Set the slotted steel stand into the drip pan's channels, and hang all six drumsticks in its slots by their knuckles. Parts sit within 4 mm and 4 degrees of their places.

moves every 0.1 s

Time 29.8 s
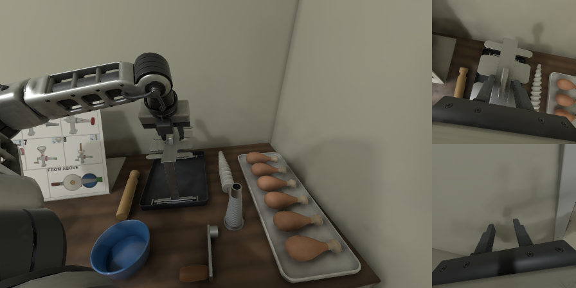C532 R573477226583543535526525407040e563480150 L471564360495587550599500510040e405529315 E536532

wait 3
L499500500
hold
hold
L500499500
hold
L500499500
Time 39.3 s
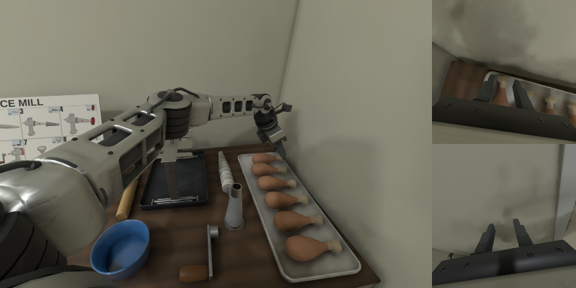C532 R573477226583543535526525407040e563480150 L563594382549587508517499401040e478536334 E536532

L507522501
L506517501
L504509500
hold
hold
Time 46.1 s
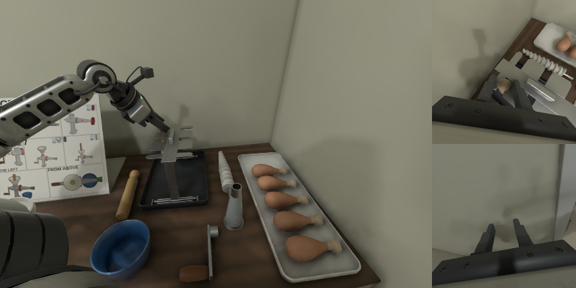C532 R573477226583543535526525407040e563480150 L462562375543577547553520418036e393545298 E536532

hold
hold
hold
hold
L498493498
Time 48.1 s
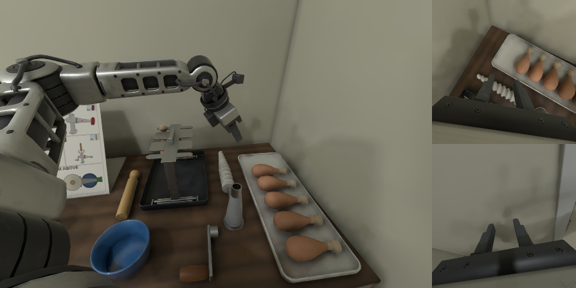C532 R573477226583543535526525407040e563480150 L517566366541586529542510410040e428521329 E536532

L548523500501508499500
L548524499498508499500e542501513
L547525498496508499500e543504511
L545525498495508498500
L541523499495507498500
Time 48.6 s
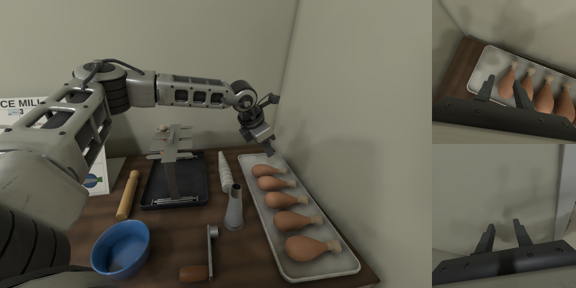C532 R573477226583543535526525407040e563480150 L545581365547586519528506404040e451524336 E536532

L535520499496506499500
L526515499497505499500
L518510499497503499500
L509504500
hold
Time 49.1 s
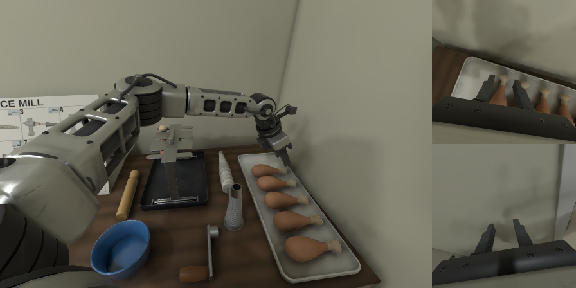C532 R573477226583543535526525407040e563480150 L558588364549587510521499402040e464529336 E536532

hold
hold
L501507500
L503515498500499500500
L505522497500498500500
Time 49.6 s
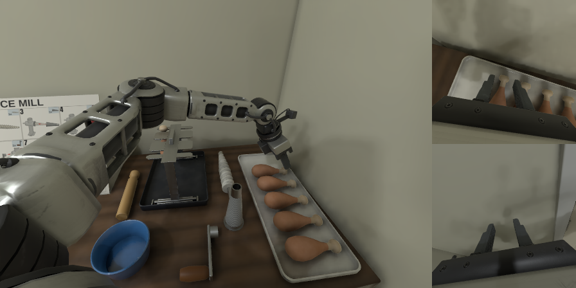C532 R573477226583543535526525407040e563480150 L559591364549587510521500402040e465530337 E536532

L506524498501498500500
L506523499
L506516501500499500500
L503509501
hold
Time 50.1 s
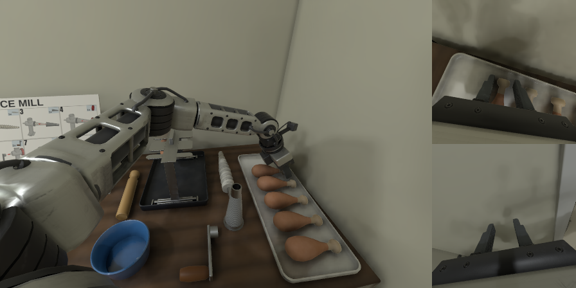C532 R573477226583543535526525407040e563480150 L562601363548587512524500403040e468535336 E536532

L500500500
L500500500500500500482
hold
L500500500
hold
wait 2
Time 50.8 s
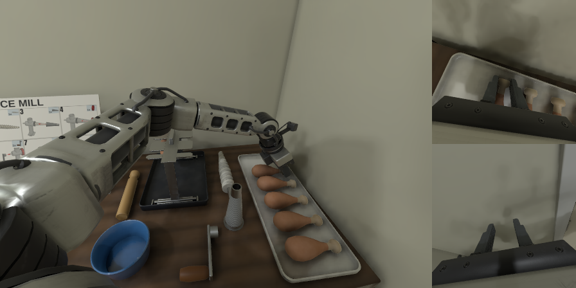C532 R573477226583543535526525407040e563480150 L562601363548587512524500403025e468535336 E536532

L498492500
L496483500
L494471499
L491462498e488480500
L489454498e484475498
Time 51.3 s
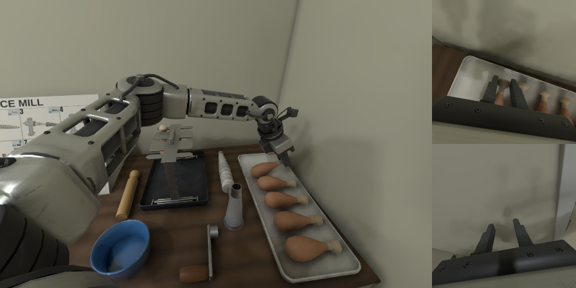C532 R573477226583543535526525407040e563480150 L558587363549587512524500403025e464529336 E536532

L486450498
L480449498500501500500
L474452499500502500500
L466458500500503500500
L460463501500504501500
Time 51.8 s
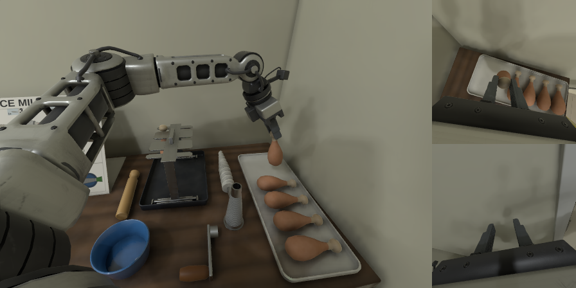C532 R573477226583543535526525407040e563480150 L544561363549587511520501402025e451519335 E536532

L458465502500504501500
L457467502500503501500
L457468502499502500500
L456468503498500499500
L455468504498498498500e470497488
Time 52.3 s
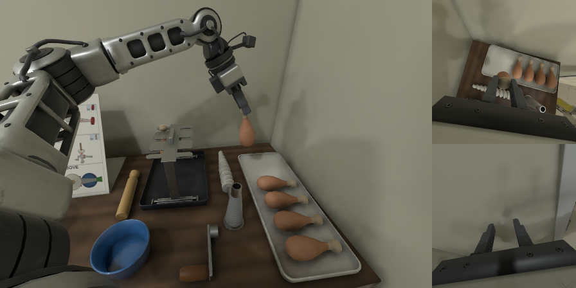C532 R573477226583543535526525407040e563480150 L523545364549587508517499401025e433517330 E536532

L455469504497495497500
L455471504495493497500
L454472505494491497500
L453474505494489496500
L451477503494488496500
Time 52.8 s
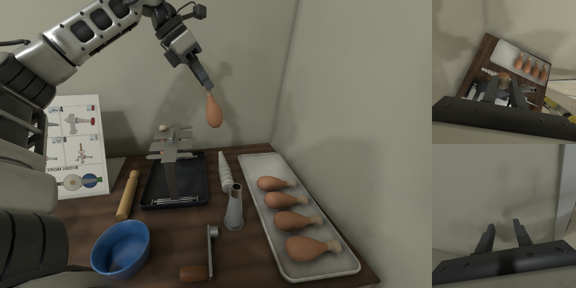C532 R573477226583543535526525407040e563480150 L495528366554584508532488406025e419519323 E536532

L449484502495489497500
L447490500497490498500
L446498498499492499500
L446505496500493500500
L447512495501494501500
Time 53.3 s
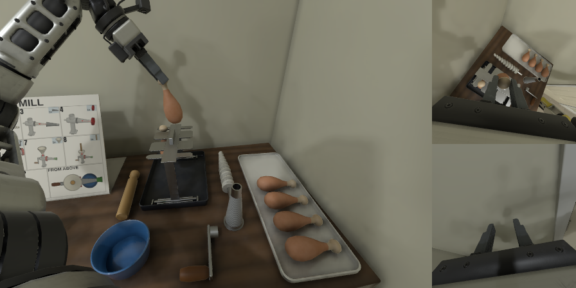C532 R573477226583543535526525407040e563480150 L466527366555582514547484413025e405527315 E536532

L448515494502494502500
L449518493502495502500
L452520492502495502500
L464528491500497502500e488527480
L478535491498499502500e491527482
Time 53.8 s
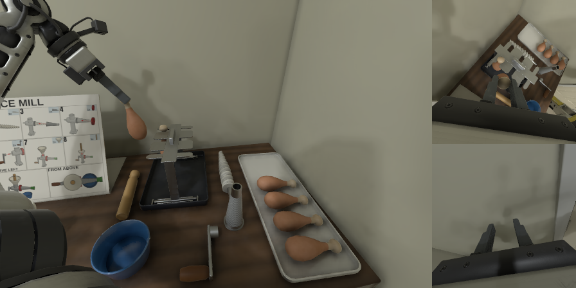C532 R573477226583543535526525407040e563480150 L442539362551584521554488417025e395541303 E536532

L496538492496501501500
L510538492495502500500
L517537492495502500500
L517534493495502500500
L514526495496502500500
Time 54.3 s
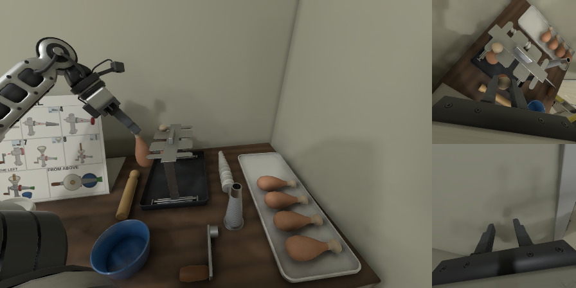C532 R573477226583543535526524407040e563480150 L448559358551585512552481417025e392548296 E536532

L510518497497502500500
L505509498
hold
hold
hold
L501499500501500501500
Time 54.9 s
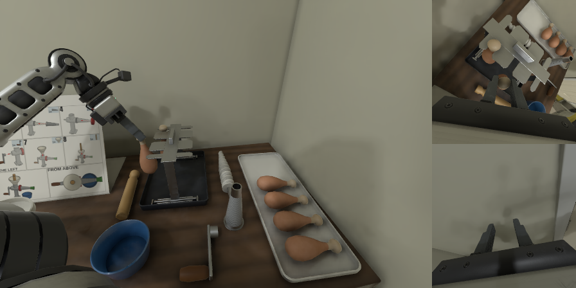C532 R573477226583543535526524407040e563480150 L450562357551586510551480416025e392548295 E536532

L502500501503500503500
L504500501506500505500
L505501501507500507500e500502500
L506501501508500508500e502502503
L508501502509500508500
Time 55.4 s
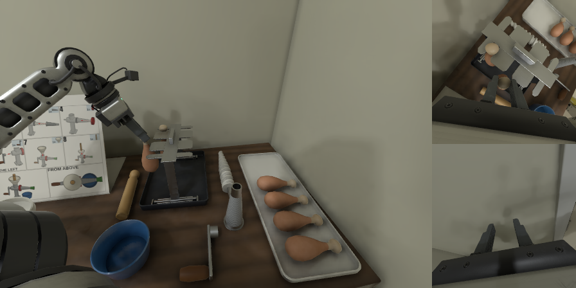C532 R573477226583543535526524407040e563480150 L453563358540589521552496415025e392549296 E536532

L511501502507500506500
L514501502505500504500
L517500502
L518500502501500501500
L514500501
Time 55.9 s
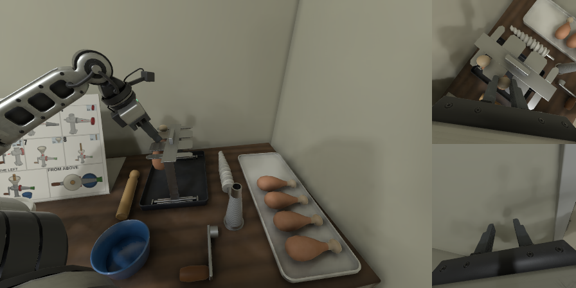C532 R573477226583543535526525407040e563480150 L461563359535590527552505415025e394545299 E536532

L510500501
L505500500
L501500500500500500512
hold
L500499500
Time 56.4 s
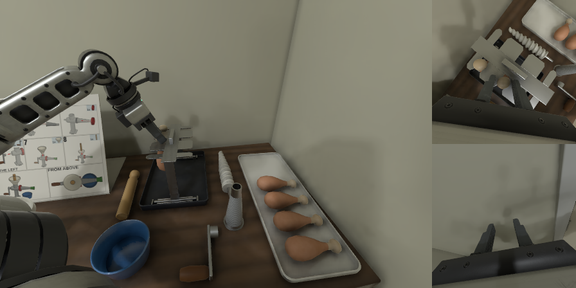C532 R573477226583543535526525407040e563480150 L463563359535590527552505415037e394544300 E536532

hold
hold
hold
L498493499
L498484498
